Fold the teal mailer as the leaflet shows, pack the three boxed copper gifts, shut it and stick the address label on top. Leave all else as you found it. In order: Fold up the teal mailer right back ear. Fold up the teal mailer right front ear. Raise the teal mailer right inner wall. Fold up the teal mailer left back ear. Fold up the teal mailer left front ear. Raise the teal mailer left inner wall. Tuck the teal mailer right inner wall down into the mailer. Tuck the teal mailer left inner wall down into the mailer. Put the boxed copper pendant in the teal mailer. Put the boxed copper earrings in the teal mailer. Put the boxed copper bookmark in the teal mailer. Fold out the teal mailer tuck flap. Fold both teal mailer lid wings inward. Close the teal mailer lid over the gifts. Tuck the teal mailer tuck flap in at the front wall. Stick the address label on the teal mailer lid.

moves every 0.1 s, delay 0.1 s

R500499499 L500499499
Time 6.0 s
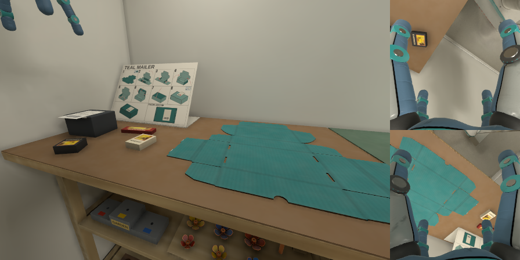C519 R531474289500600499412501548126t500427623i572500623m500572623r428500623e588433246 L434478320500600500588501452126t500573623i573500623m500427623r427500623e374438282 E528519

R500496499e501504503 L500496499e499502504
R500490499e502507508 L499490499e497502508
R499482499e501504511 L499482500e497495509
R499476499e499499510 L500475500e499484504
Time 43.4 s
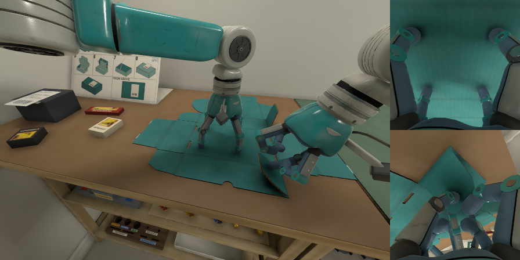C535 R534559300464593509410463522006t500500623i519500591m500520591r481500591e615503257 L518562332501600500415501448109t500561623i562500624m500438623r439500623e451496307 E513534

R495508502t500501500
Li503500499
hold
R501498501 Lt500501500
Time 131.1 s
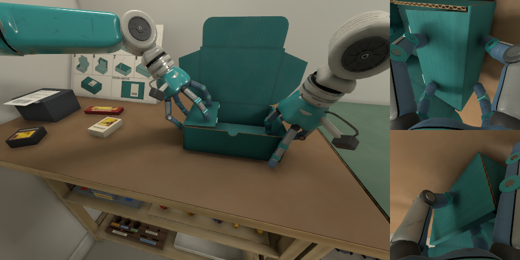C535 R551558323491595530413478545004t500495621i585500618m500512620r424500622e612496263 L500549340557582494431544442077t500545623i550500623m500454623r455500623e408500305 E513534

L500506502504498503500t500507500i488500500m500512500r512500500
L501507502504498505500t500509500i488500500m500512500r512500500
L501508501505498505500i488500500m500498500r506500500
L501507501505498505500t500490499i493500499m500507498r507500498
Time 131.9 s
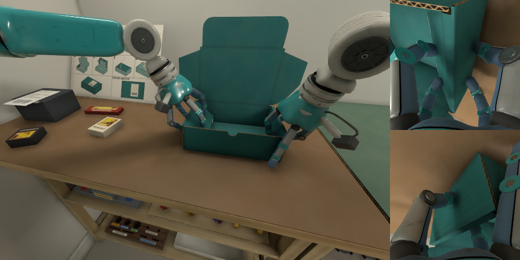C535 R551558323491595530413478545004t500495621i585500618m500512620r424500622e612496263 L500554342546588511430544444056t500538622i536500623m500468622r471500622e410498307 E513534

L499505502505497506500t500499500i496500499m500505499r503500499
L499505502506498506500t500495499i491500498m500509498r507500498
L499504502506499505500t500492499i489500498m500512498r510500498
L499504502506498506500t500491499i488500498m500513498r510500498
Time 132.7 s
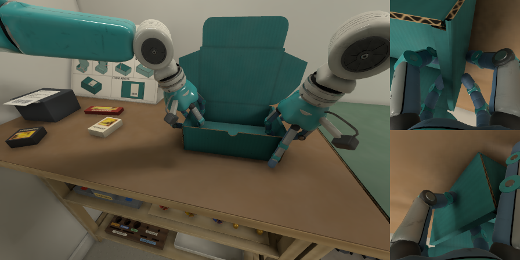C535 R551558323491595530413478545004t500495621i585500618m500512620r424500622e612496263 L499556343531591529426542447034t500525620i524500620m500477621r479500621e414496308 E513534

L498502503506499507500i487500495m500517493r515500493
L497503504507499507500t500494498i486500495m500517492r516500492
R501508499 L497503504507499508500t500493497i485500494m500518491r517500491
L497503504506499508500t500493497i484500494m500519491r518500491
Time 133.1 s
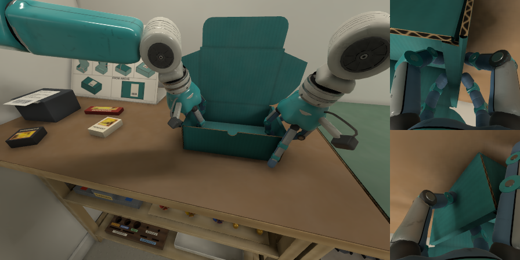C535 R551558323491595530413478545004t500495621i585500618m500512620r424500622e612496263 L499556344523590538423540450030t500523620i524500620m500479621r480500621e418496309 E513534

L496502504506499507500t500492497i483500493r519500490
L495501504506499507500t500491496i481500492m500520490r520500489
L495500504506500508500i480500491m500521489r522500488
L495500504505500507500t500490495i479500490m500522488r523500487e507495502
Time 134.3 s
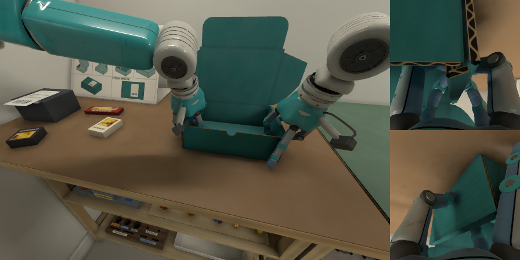C535 R551558323491595530413477544004t500496620i585500618m500513620r424500622e612496262 L498556345510587549419536454013t500514617i513500617m500487618r487500619e423494310 E513534

Lt500494496
L499502500
L499505500
L499507500
L499510500
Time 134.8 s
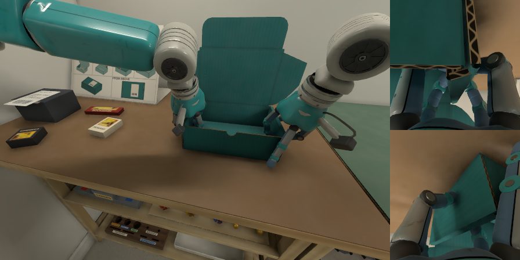C535 R551558323491595530413477544004t500496620i585500618m500513620r424500622e612496263 L498557346510586550419536454013t500513616i513500616m500487618r487500619e423495310 E513534

Rt500516489m500467473 L499513500t500494497
R503509498 L499515501
L499517501
L498518500m500521486
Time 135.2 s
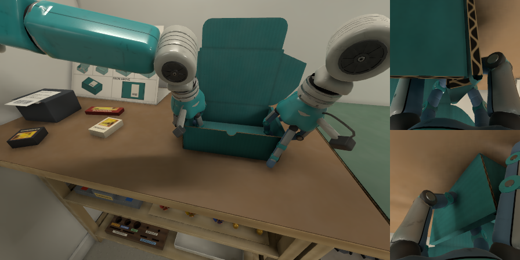C535 R551559324491595531413477544004t500496621i584500618m500513620r424500622e612496263 L498557346511586550419537454012t500513616i512500616m500487618r486500619e423496310 E513534

L498518500
L498519501
hold
R503510498
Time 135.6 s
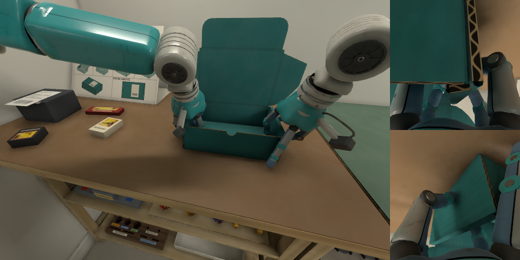C535 R551559324491595531413477544004t500496620i584500618m500513620r424500622e612496263 L498557346511585551419537455012t500513616i512500615m500488618r486500618e423496310 E513534

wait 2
R502509499t500508495m500481489 L498514499t500498500i489500495m500516490r519500489
R501509500t500501500m500499500 L497509497t500514506i508500505m500495502r498500501
R500508500t500498500m500501500 L497508497t500530507i533500508m500468506r470500505
R500507500499500500500t500497500m500502500 L498507497t500533506i542500507m500459505r460500504
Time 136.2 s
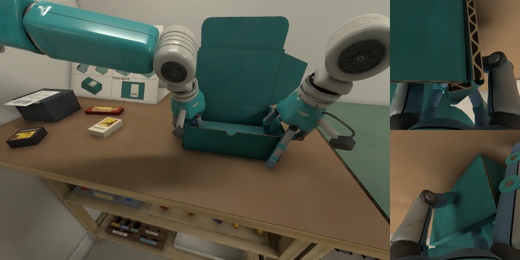C535 R551559323491595529413478545007t500495621i585500618m500515621r424500622e611496263 L497559345510587549419535454031t500526621i520500620m500481620r482500620e422496309 E513534

R500503500t500496500m500502500 L500499499t500529502i536500503m500460502r462500503
R500499499t500487501i502500499m500508501r494500497 L500497496t500518500i526500500m500479499r479500499
R500498499t500478501i507500495m500518501r489500493 L499497495t500513499i523500499m500492499r492500499
R499494498t500482501i511500491m500515501r486500491 L499494494t500509500i521500499
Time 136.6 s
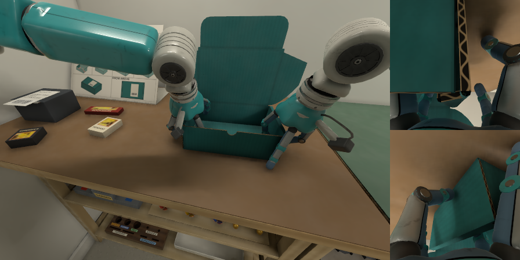C535 R550560323491595529413478545027t500482622i586500617m500522622r419500620e611497262 L497558344510587549419535454095t500554623i547500623m500446623r446500623e422495309 E513534

R499484496t500489501i509500493m500508501r487500491 L498484488t500502500i519500498
R499474494i506500494m500500501 L497474483t500498500i514500497
R499466492i503500497r493500495 L496468482t500496500i498500500
R502461489501499500500i503500497 L492467483500501500500i492500501
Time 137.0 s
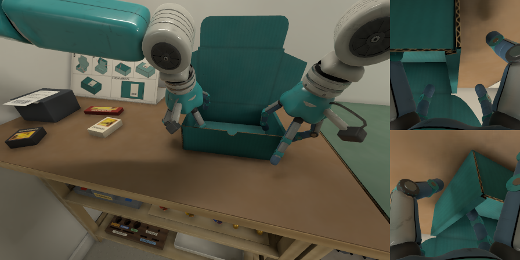C535 R550550321491595529413478545045t500471623i593500612m500530623r407500611e613492262 L496548338510587549419535454097t500555623i564500621m500445623r446500623e419491310 E513534

R511455487503493502500 L471470492497506502500i490500502
R520451486505487504500i503500497r499500499 L448476501494512505500i494500501e446471492
R522460491508481505500 L439487507490519507500e443469486
R520473498511477507500 L441496509487523509500
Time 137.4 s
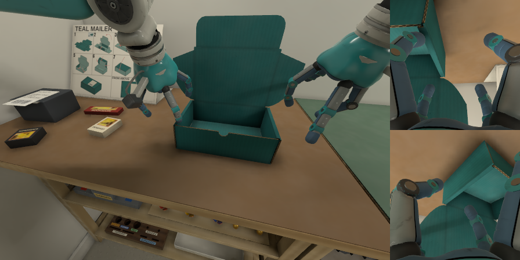C535 R557531317481592534408471526045t500471623i592500612m500529623r404500609e625482254 L477539338512591539409526467095t500554623i555500623m500445623r446500623e400480307 E513534

R521480502511475508500 L444501511486525509500
R522481503512474508500 L445502512487526509500
R520482503512474508500 L445502512487526510500
R520482503512474508500 L445501511487525510500
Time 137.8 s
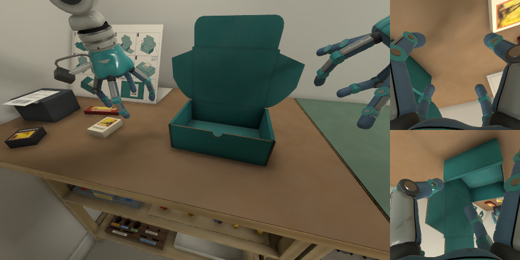C535 R567522318453580537412457480044t500471623i591500613m500529623r404500609e634481241 L450540343507599514400507504095t500554623i555500623m500445623r446500623e386473300 E513534

R521482504512474508500 L445501511486526510500
R520482504512474508500 L449502510487524509500
R519481504512474508500 L469500506492515505500
R518482503511475507500 L489499501
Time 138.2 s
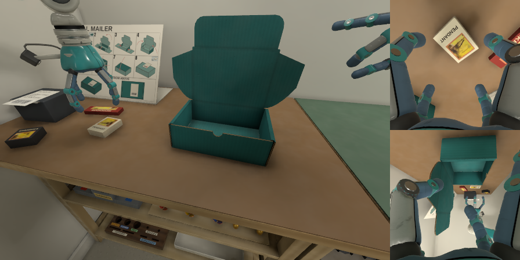C535 R574515320433569529430454446044t500471623i591500613m500529623r404500609e635485237 L433541346499600498404500530095t500554623i555500623m500445623r446500623e383471298 E513534

R511489501507485504500
R503496499503495502500
R499499499501499500500
R499499499
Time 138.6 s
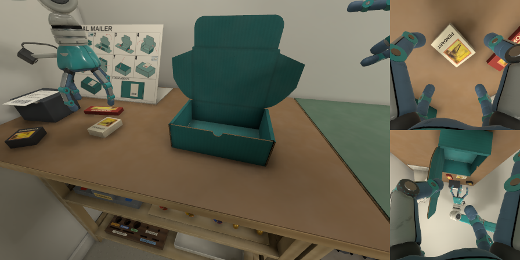C535 R577512320427564523440455434044t500471623i591500613m500529623r404500609e634487238 L432541346499600498405500530095t500554623i555500623m500445623r446500623e383471298 E513534

hold
L500499500500501500500
Rt500497501i502500498m500503500r501500501
Rt500487504i497500502m500513503r506500505
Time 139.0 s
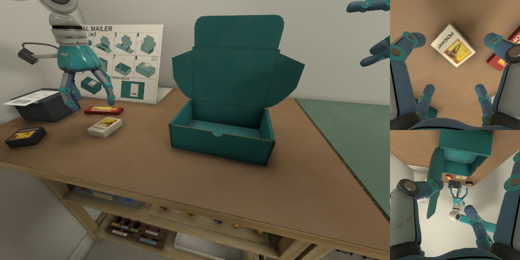C535 R577512320427564523440456434047t500470623i591500613m500530624r404500609e634486238 L432541346499600498405500531095t500554623i555500623m500445623r446500623e383472298 E513534

Rt500475504i490500506m500528503r515500510
Rt500464500i485500508m500537500r520500513
Rt500468497i487500506m500532497r518500510
Rt500479496i493500503m500520496
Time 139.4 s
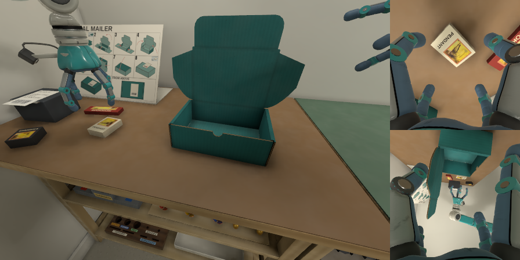C535 R577512320427564523440456434115t500436626i574500624m500563626r421500620e634486238 L432541346499600498405500531095t500554623i555500623m500445623r446500623e383472298 E513534

Ri498500499
Ri502500498
hold
Rt500501500 L501508498501500500500
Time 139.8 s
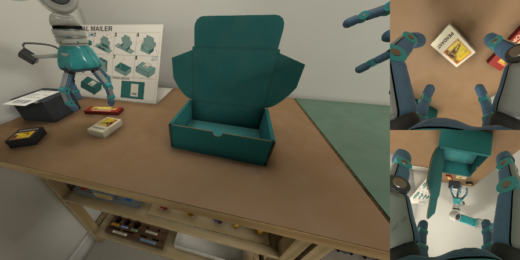C535 R577512320427564523440456434126t500426623i572500624m500572623r427500623e634486238 L432541347499600498405500531095t500554623i555500623m500445623r446500623e383472298 E513534

Rt500501500m500501500 L504523497502502499500
L504534497502502499500
L502536498
L500531499e506514503
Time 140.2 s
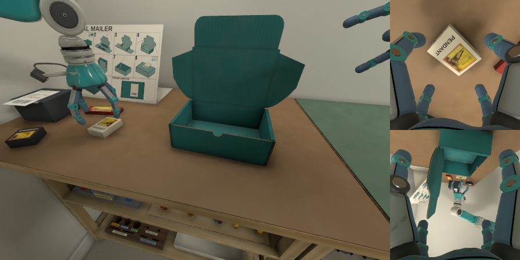C535 R577512320427564523440456434126t500427623i573500623m500573623r427500623e634486238 L434554346500600500406500533095t500554623i555500623m500445623r446500623e384478298 E513534

L500523499
L500515499
L500509499
hold
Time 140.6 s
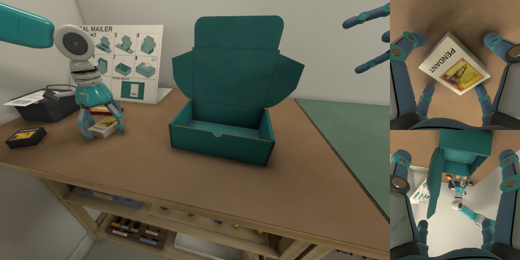C535 R577512320427564523440456434126t500427623i573500623m500573623r427500623e634487238 L434562346500600500406500533095t500554623i555500623m500445623r446500623e386482299 E513534

hold
L500499499
hold
hold
Lt500496500i494500500m500506500r506500500
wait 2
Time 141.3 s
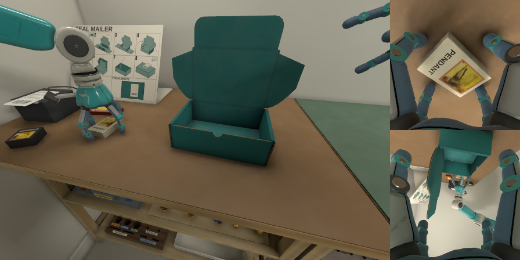C535 R577512320427564523440456434126t500427623i573500623m500573623r427500623e634487238 L434563346500600500406500533088t500551623i550500623m500450623r450500623e386482299 E513534

Lt500498500i495500500m500505500r506500500
Lt500498500i495500500m500505500r506500500
Lt500498500i495500500m500505500
Lt500497500i495500500m500505500r505500500
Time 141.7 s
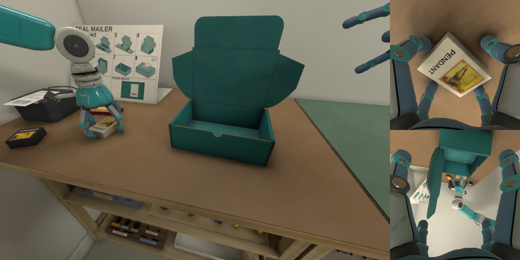C535 R577512320427564523440456434126t500427623i573500623m500573623r427500623e634487238 L434563346500600500406500533082t500549623i546500623m500454623r454500623e386482299 E513534

Lt500496500i495500500m500505500r505500500
Lt500496500i495500500m500505500r505500500
Lt500495500i499500500m500505500r505500500
Lt500495500m500505500r500500501
